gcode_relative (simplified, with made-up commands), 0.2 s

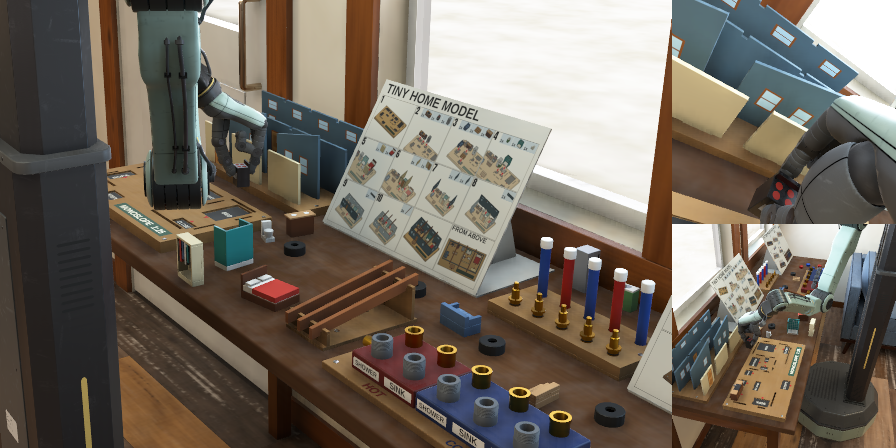R 439 450 72, 2 -1 -100, 98 -21 2, 10, tips 20 36 148, 21 76 150, 8 54 76, -14 51 68. Base. Camera -546 -1318 721, 53 77 -36, 83 -56 2

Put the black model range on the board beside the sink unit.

G91 G1 X-9.1 Y46.8 Z-2.4 A-0.3 B0.4 C2.5 S0.0
